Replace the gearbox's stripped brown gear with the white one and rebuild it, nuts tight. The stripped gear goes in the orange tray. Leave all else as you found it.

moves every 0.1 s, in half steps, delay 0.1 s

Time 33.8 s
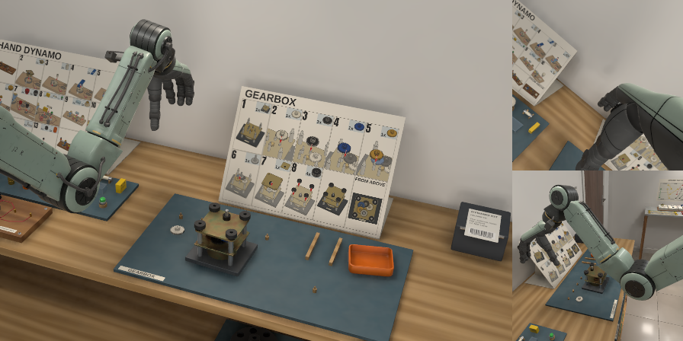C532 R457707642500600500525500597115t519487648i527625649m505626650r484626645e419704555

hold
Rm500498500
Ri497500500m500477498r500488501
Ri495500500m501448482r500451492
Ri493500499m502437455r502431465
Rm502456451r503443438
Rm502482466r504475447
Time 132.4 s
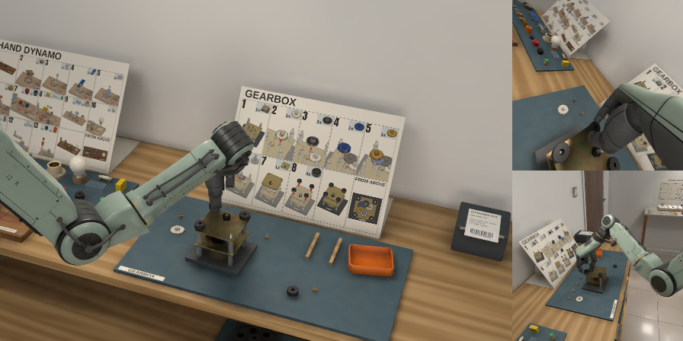C532 R489742599501600501477499597009t519537648i521576650m508554576r486552567e429713527

R501500498499442502500t500499500i500501500
R501500498499470502500
R500498500t500499500i500500499
Rt500499500i500500499
Rt500498500i500502500
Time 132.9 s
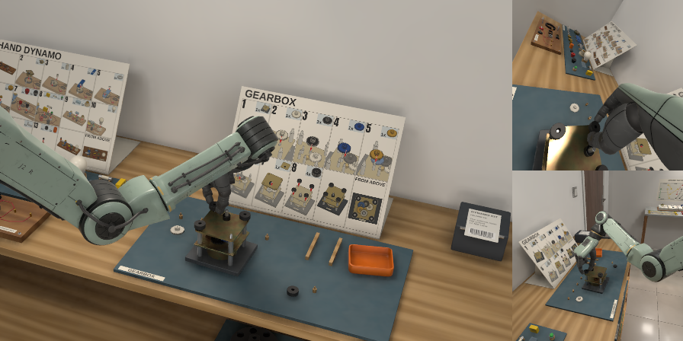C532 R490742599499600501446499584012t519535648i520579650m508554576r486552567e439705533

R500500500500514500500
R500500500502544501500
R498500499502566501500t500499500m500499505r500498505
R497498498500572500500t500498500m500498509r500499506
R496500500500572500500m500498509r500499506
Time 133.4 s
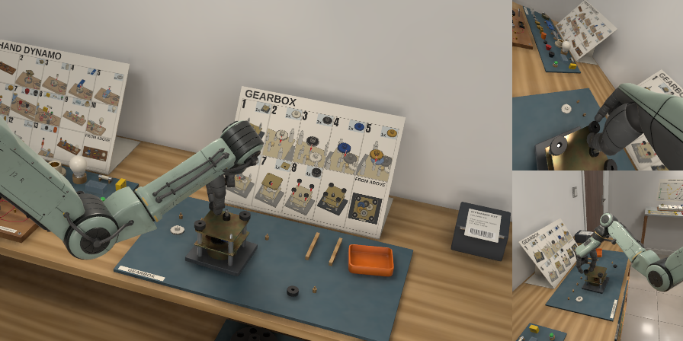C532 R490742599499600502479498598015t519533648i520581650m509553579r487551570e432710529

R497502501500572500500m500498505r500499506
R500502500500572500500m499500503r500499505
R500500500499572497500m499500503r500498505
R497500501499572497500r500499503
R497500501498572499500m500501502
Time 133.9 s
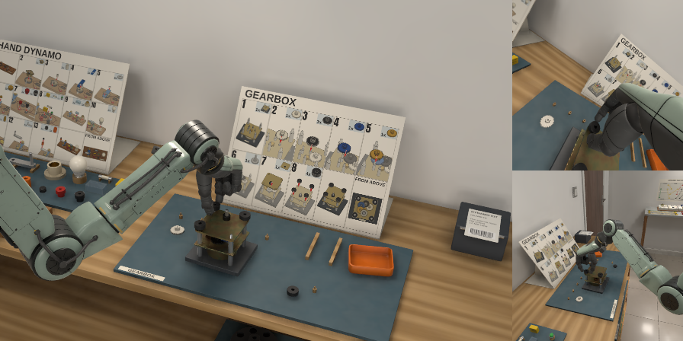C532 R489742599500600502547499588015t519532648i520581650m508551588r487548579e416719523

R497500501498570499500
R499500502499568497500m500501501
R499500502498570499500
R497502501498572499500
R499502502498572499500
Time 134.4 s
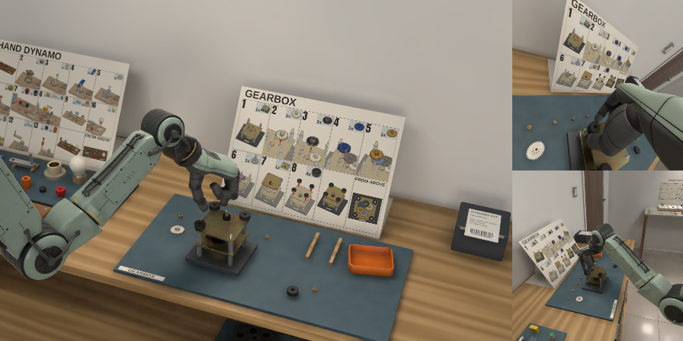C532 R489742599501600501592499538016t519532648i520581650m508552589r487548580e408721525

R499500502498572499500
R501500503497572501500t500502501i500497500
R499500502497572501500t500504500i500494500
R499500502497572501500t500505500
R499500502499572502500t500502499i500497499
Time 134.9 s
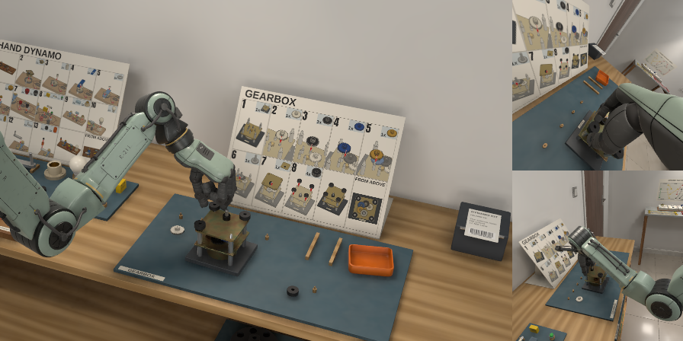C532 R489742599502600500595498470012t519534649i520578651m508552589r487548580e410717537

R499500502499550502500t501506498i501493497m500500498r500500498
R497500501497492501500t502511497i502488496m500500496r500500496
R498500499497444501500t502513497i502486496
R498498496500428500500m500500496r500500496
R499498497500428500500i502486496m500500496r500500497
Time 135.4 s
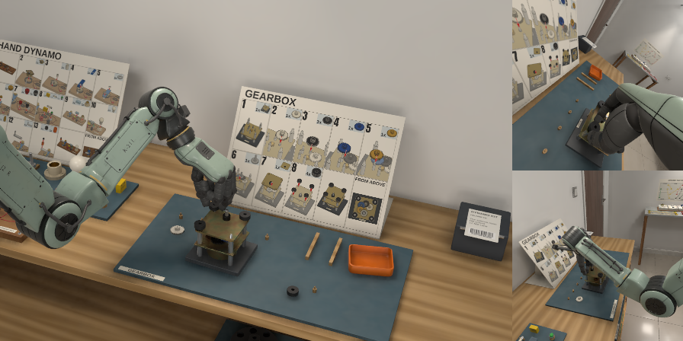C532 R489742599501600499595498470008t521537648i521577650m508553586r487548576e412715541

R500500500500428500500t499511497m500500496r500500497
R500500500502426501500m500500496r500501497
R498500499502426501500
R499500497503428499500m500500496r500501497
R501500498503430499500
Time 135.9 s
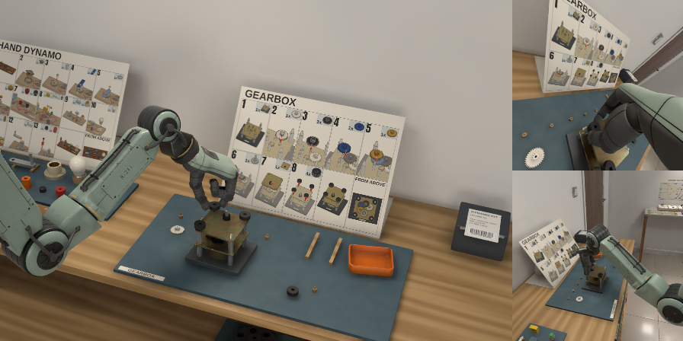C532 R489742599501600500592499538008t520538648i521577650m508553580r487549571e408721527

R500500500502432501500m500501497r500501497
R500500500501430503500
R501500498502428501500
R501500498502428501500
R501500498500428500500
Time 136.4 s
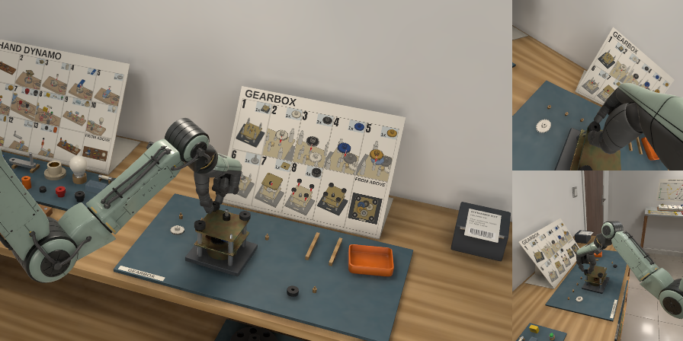C532 R489742599501600502547498588009t519537648i521577650m508554576r486551568e413720523

R501498498500428500500r500501499
R502498501499428502500
R502498501499428502500
R503498499501428503500
R500496500501428503500
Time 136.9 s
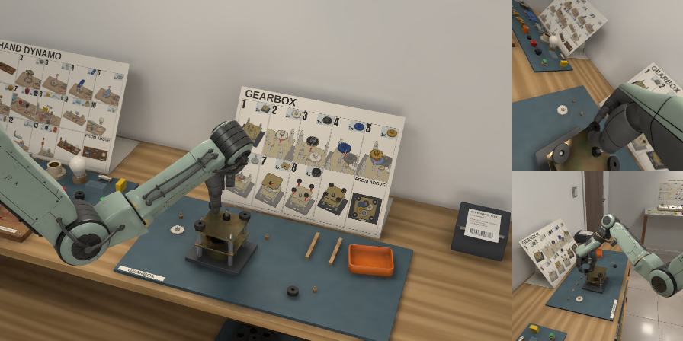C532 R489742599500600502479498598009t519537648i521577650m508554576r486552567e428713527

R500496500500438500500
R500496500500466500500
R500496500
hold
hold
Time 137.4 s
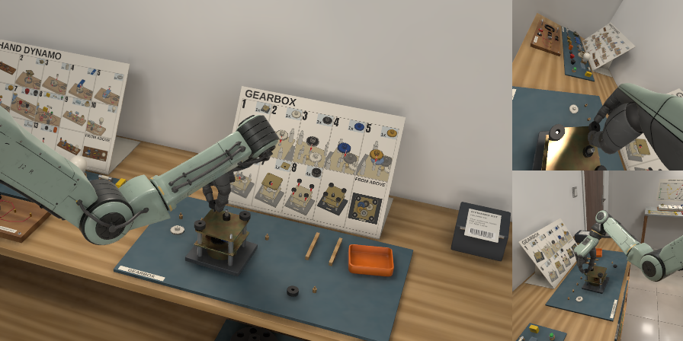C532 R489741599499600502446498584009t519537648i521577650m508554576r486552567e439705533

hold
R500490500
R500478500
R508474495500506500500
R515476490500516500500
